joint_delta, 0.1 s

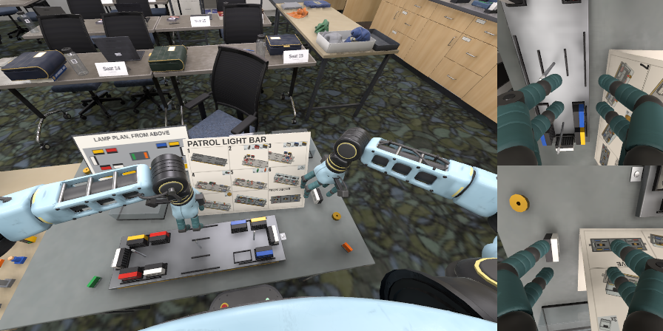R joints 43 71 -61 113 76 -77 -49, 407 -289 981, 0 12 -99, 2 99 12, 66, tips 19 -41 131, 19 41 131, -19 41 131, -19 -41 131. L joints 68 45 -88 122 -111 87 75, 362 117 1000, 0 0 -100, 100 -6 0, 39, tips 19 28 131, 19 -28 131, -19 -28 131, -19 28 131. Torso joints 840. Base. Camera 127 -12 1532, 60 -9 -79, -15 -99 0

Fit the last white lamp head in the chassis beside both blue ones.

R493488495376526541395501t500500500i500500500m500501500r500500500 L500500500500500500500499t500500500i500500500m500500500r500500500 B500500500
